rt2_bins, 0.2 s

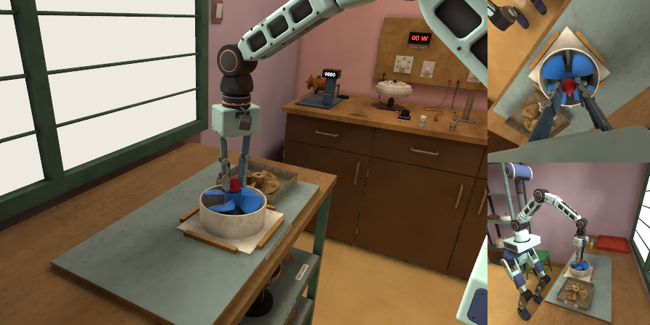R 604 71 138, 0 0 -100, 34 94 0, 31. Base. Camera 93 664 510, 58 -71 -39, -76 -64 4

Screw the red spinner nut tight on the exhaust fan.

0 128 128 128 129 128 46 216 128 128 128
